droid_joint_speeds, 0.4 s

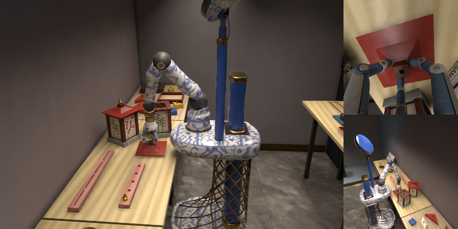R joints -33 34 -36 139 59 23 -13, 359 -1 58, 0 0 -100, 75 -67 0, 46, tips 0 -30 146, 27 16 146, -27 15 146. Torso joints 579. Base. Camera 13 1588 920, 12 -91 -39, -99 -12 -3

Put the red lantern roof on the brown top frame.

[0.00, 0.00, 0.00, 0.00, 0.00, 0.00, 0.00, 0.86, 0.000, 0.017, -0.008, -0.020, -0.012, -0.010, 0.021, -0.011, -0.011, 0.000, 0.000, 0.000, 0.000]
